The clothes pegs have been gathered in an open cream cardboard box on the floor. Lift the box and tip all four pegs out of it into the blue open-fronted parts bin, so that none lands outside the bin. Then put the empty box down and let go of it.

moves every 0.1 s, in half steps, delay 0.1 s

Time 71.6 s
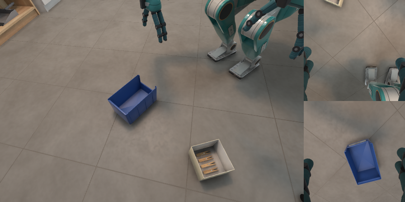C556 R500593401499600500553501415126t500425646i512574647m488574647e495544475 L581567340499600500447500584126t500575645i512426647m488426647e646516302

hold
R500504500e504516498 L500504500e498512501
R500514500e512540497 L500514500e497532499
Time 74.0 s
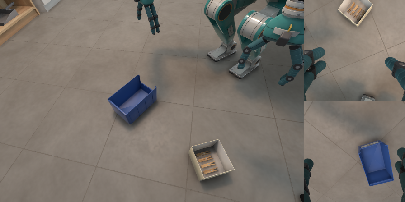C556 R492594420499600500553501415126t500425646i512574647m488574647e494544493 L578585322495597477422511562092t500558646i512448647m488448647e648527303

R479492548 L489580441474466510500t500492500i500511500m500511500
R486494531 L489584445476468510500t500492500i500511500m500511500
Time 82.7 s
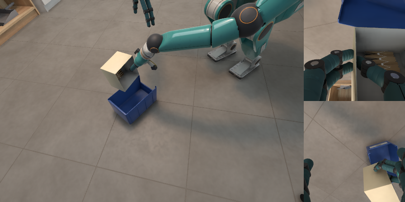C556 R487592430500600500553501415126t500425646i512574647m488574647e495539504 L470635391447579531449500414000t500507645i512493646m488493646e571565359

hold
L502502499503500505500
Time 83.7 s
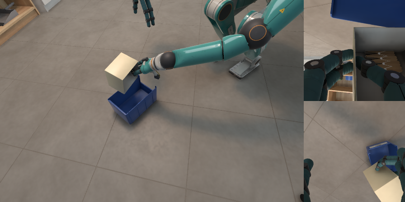C556 R487592430500600500553501415126t500425646i512574647m488574647e495539504 L471639389425553539453497412000t500507645i512493646m488493646e583577359

L508504494511494522500
L507502496509492522500
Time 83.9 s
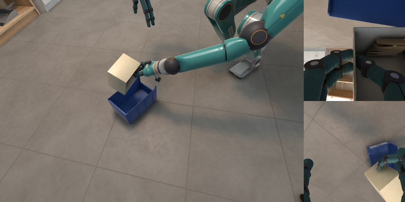C556 R487592430500600500553501415126t500425646i512574647m488574647e495539504 L472639388420544540454497411000t500507645i512492646m488494646e586581363

L505502497509490522500
L506500499508488521500
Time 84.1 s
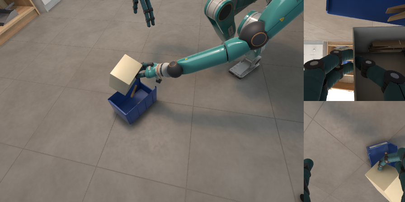C556 R487592430500600500553501415126t500425646i512574647m488574647e495539504 L472639387415536539457497410000t500507645i512492646m488494646e588583367

L506496499507486519500
L508494498507486519500
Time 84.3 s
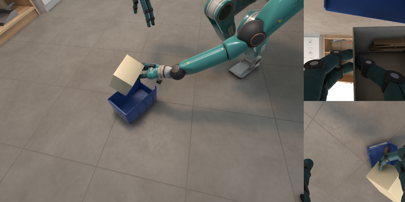C556 R487592430500600500553501415126t500425646i512574647m488574647e495539504 L473639387411528537461498408000t500507645i512492646m488494646e589585372

L510494497508488521500
L508494498507490519500
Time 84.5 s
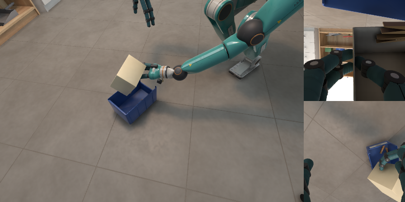C556 R487592430500600500553501415126t500425646i512574647m488574647e495539504 L474639387408521533466498406000t500507645i512492646m488494646e590586376

L506492499504490518500
L504492500502494513500
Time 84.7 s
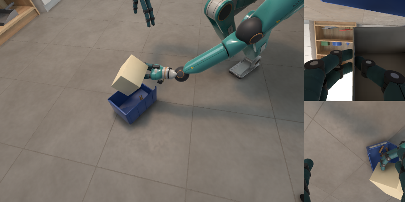C556 R487592430500600500553501415126t500425646i512574647m488574647e495539504 L475638387405513529470499405000t500507645i512492646m488494646e590586378

L503496501502498508500
L502498499t500479488i500518491
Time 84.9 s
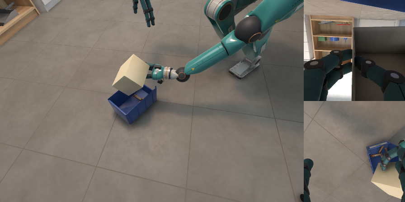C556 R487592430500600500553501415126t500425646i512574647m488574647e495539504 L475637387404508527473498404000t500507645i512492646m488494646e589586379

hold
hold
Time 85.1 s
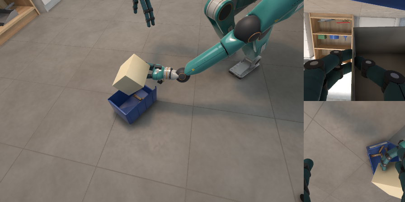C556 R487592430500600500553501415126t500425646i512574647m488574647e495539504 L475637387404506527473499404000t500507645i512492646m488494646e588585379

hold
L496502502499502494500
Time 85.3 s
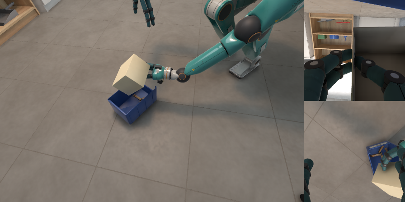C556 R487592430500600500553501415126t500425646i512574647m488574647e495539504 L475637386404506527473499404000t500507645i512492646m488494646e589585379

L494506501497504488500
L492508502492512479500
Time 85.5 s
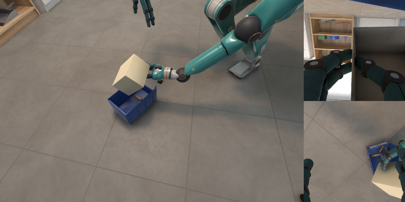C556 R487592430500600500553501415126t500425646i512574647m488574647e495539504 L475637387404508527472499404000t500507645i512492646m488494646e589586379

L488508503490518471500
L487504504489522468500
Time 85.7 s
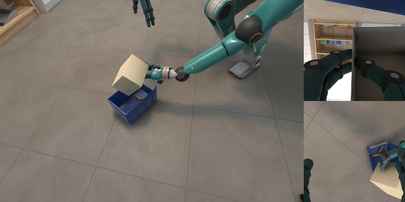C556 R487592430500600500553501415126t500425646i512574647m488574647e495539504 L474638387406515531468498405000t500507645i512492646m488494646e590586377

L487502506487526464500
L492498506484522463500
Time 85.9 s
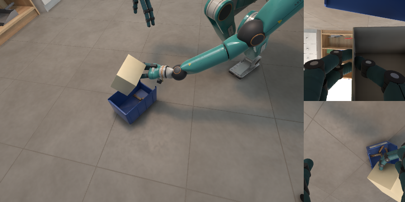C556 R487592430500600500553501415126t500425646i512574647m488574647e495539504 L473639387412528537461498408000t500507645i512492646m488494646e589585371

L492494506484516463500
L492494511485510465500
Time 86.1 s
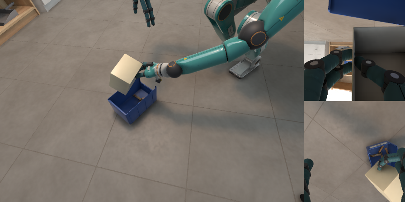C556 R487592430500600500553501415126t500425646i512574647m488574647e495539504 L472639388420542542453499412000t500507645i512492646m488494646e586581363

L492494511484506468500e455452477
L495492512483502466500e460458495
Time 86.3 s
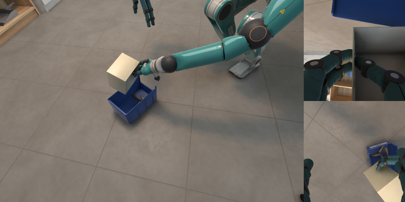C556 R487592430500600501553501415126t500425646i512574647m488574647e495539504 L471638389428554542449499414000t500507645i512492646m488494646e581575357

L501486506480502463500
L511482495476502460500
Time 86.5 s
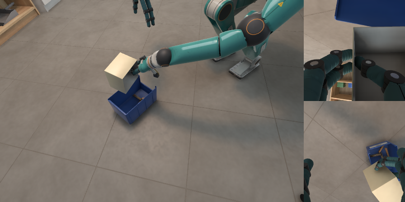C556 R487592430500600501553501415126t500425646i512574647m488574647e495539504 L471638390435566539448500414000t500507645i512492646m488494646e577571357

L529480468474504461500
L548478448475508463500
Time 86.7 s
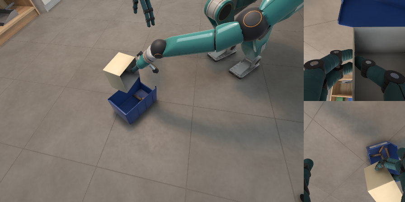C556 R487592430500600501553501415126t500425646i512574647m488574647e495539504 L472636389446577533448500415000t500507645i512492646m488494646e572565356

L561480433478510464500
L568482429480512468500
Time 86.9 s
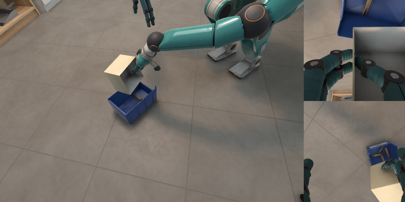C556 R487592430500600500553501415126t500425646i512574647m488574647e495539504 L477634384458587526446499416000t500507645i512492646m488494646e571561351

L571486427481512471500
L570488428483512475500
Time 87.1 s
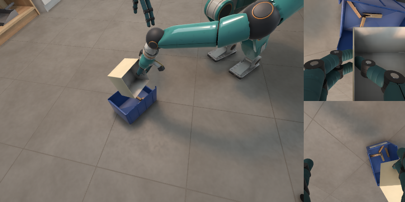C556 R487592430500600500553501415126t500425646i512574647m488574647e495539505 L485632375470593520442499418000t500507645i512492646m488494646e572558345

L570490428484514477500
L571490427485514478500
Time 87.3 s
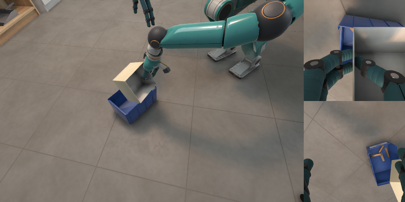C556 R487592430500600500553501415126t500425646i512574647m488574647e495539504 L492631367480597514439499421000t500507645i512492646m488494646e574556340

L571492427486512480500
L571494427486512480500
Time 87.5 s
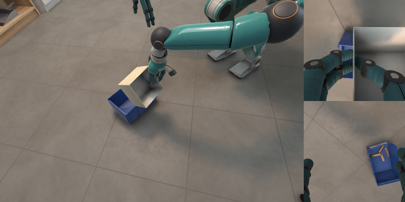C556 R487592430500600500553500415126t500425646i512574647m488574647e495539504 L500630359488599509435499424000t500507645i512492646m488494646e577554334

L571496427484512481500
L571496427484512481500
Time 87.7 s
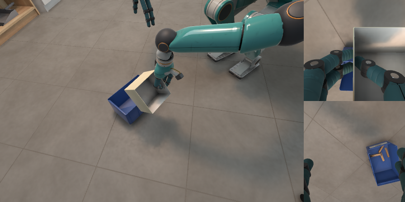C556 R487592430500600500553500415126t500425646i512574647m488574647e495539504 L508629351495600504432500427000t500507645i512492646m488494646e581552329

L571496427483512484500
L570496428483512484500
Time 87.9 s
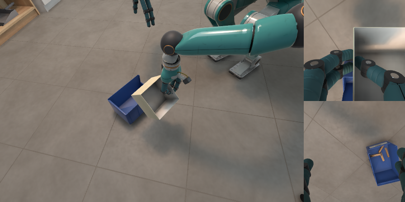C556 R487592430500600500553500415126t500425646i512574647m488574647e495539504 L516629342502600498428500430000t500507645i512492646m488494646e584550325

L570498426483512484500
L570498426484512486500
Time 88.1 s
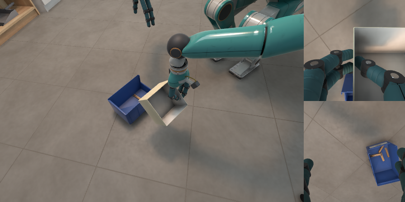C556 R487592430500600500553501415126t500425646i512574647m488574647e495539504 L524628334508599491425500434000t500507645i512492646m488494646e588548321

L571500427482514486500
L571502427481514485500
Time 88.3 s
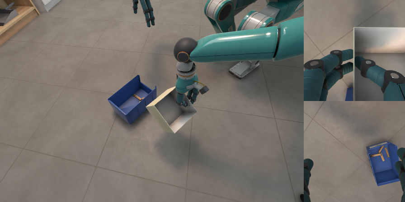C556 R487592430500600500553501415126t500425646i512574647m488574647e495539504 L532628326513598484422500437000t500507645i512493646m488494646e593546317

L571506427481514485500
L570508428480514487500
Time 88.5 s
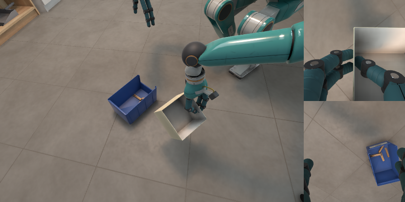C556 R487592430500600500553500415126t500425646i512574647m488574647e495539504 L540628317517596477419500441000t500507645i512493646m488493646e597545314

L571510427480514487500
L570514430479514488500
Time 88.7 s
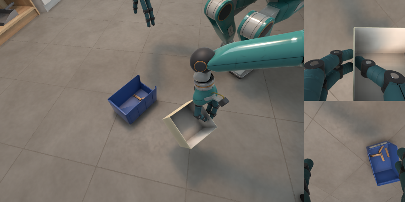C556 R487592430500600500553501415126t500425646i512574647m488574647e495539504 L548629309520593469416500446000t500507645i512493646m488493646e602543311

L570522430477516489500e535492485
L570528433476518487500e526494490
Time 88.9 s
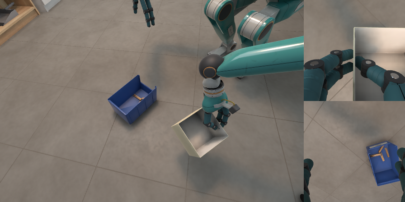C556 R487592430500600500553501415126t500425646i512574647m488574647e495539504 L556630301523589460413500450000t500507645i512493646m488493646e606543309

L565540433474520488500e518504496
L558554441472522489500
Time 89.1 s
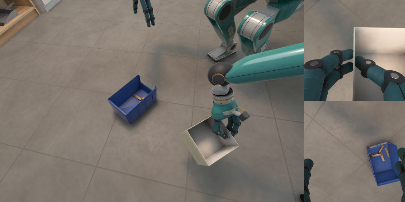C556 R487592430500600500553501415126t500425646i512574647m488574647e495539504 L564633293524584451410500457000t500507645i512493646m488493646e609542308

L539576461472522489500
L516594483474522493500
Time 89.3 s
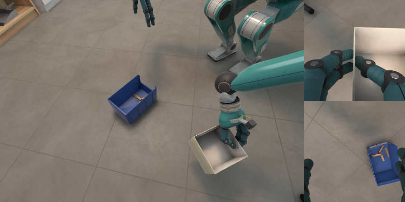C556 R487592430500600500553501415126t500425646i512574647m488574647e495539504 L570639286523577441407500464000t500507645i512493646m488493646e611544308

L504604494482516495500
L502600499490510498500
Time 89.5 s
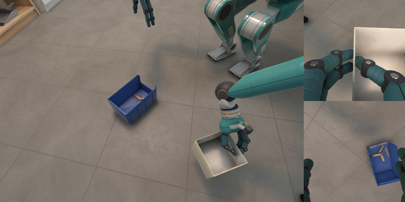C556 R487592430500600500553501415126t500425646i512574647m488574647e495539504 L572649283520570431404501472000t500507645i512493646m488493646e609552312

L501584502
L499566503
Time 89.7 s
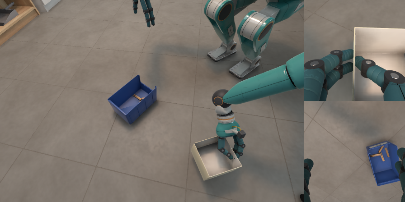C556 R487592430500600501553501415126t500425646i512574647m488574647e495539504 L572660283519567428403501476000t500507645i512493646m488493646e606561319

L497546504
L499530503501502502500
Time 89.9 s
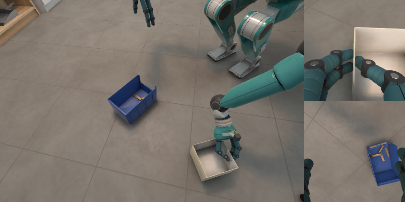C556 R487592430500600500553501415126t500425646i512574647m488574647e495539504 L572668283518566428403501476000t500507645i512493646m488493646e604567324

L500518500
L500510500
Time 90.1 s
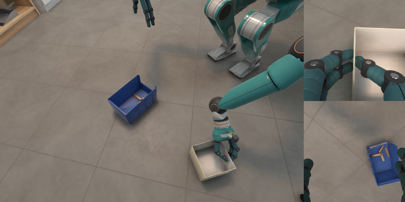C556 R487592430500600500553501415126t500425646i512574647m488574647e495539504 L572671283518567428403500477000t500507645i512493646m488493646e603570327

hold
hold
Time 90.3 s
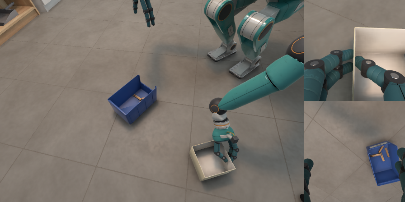C556 R487592430500600500553501415126t500425646i512574647m488574647e495539504 L572672283518567428403500477000t500507645i512493646m488493646e603571328

hold
L501500502t500489495i500509496m500509496
L499500503t500499500i500501500m500501500
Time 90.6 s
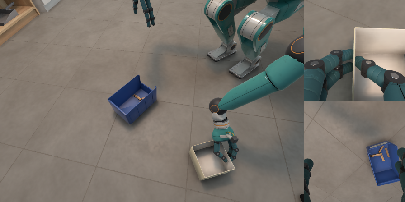C556 R487592430500600500553501415126t500425646i512574647m488574647e495539504 L572672283517567428403500477000t500507645i512493646m488493646e603571328

L499500503t500501500i500499500m500499500
L499500503t500502500i500497500m500497500
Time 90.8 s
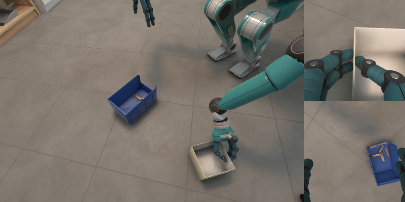C556 R487592430500600500553501415126t500425646i512574647m488574647e495539504 L572672283517567428403500477000t500508646i512492646m488492647e603571328

L499500503t500503499i500496499m500496499
L499498503t500508500i500492500m500492500
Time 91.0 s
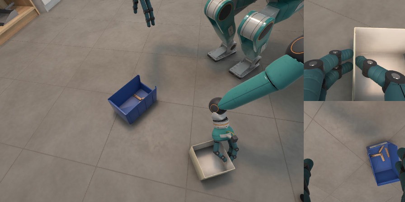C556 R487592430500600501553501415126t500425646i512574647m488574647e495539504 L572672283517567428403500477002t500510645i512490646m488491646e603571328

L498490505t500517500i500484500m500484500
L499476503t500523501i500478501m500478501
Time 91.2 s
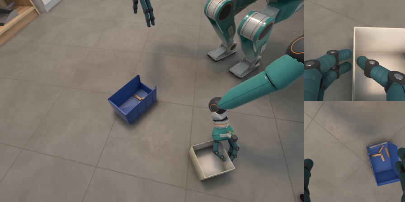C556 R487592430500600500553501415126t500425646i512574647m488574647e495539504 L572672284517567428403500477011t500514645i512486646m488486646e603571328

L500454504t500519500i500481500m500481500
L498434510i500488500
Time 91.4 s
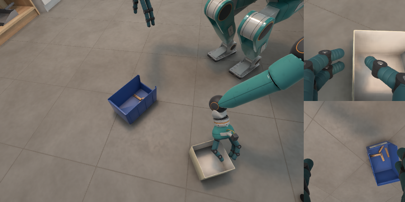C556 R487592430500600500553501415126t500425646i512574647m488574647e495539504 L572669284517567428403500477039t500529646i512473647m488473647e604569326

L494418516m500494500e507438450
L494410521t500502500
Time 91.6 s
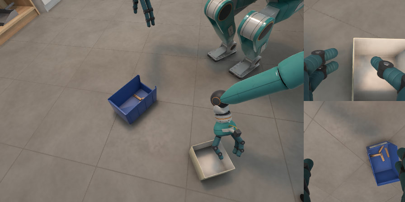C556 R487592430500600500553501415126t500425646i512574647m488574647e495539504 L572661286517567428403500477052t500535646i512466647m488466646e605564321

L494410525
L494418529
